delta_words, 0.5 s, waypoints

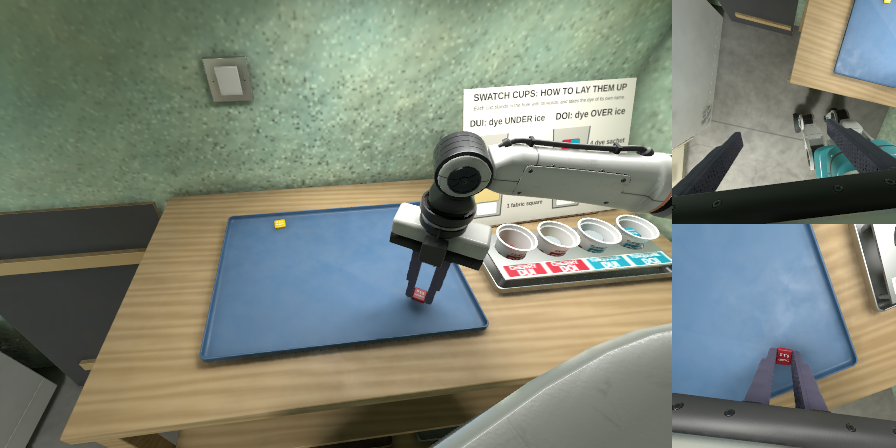R 149 452 309, 1 100 0, 90 -1 -43, 23. L -373 66 26, 0 100 0, 88 0 47, 128. Base. Head -28 43. Camera 491, 0 68 73, 100 0 0

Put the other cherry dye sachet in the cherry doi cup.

R right 113 up 60 away 33 ccw 12 close 2 L right 0 B500500500 E500500
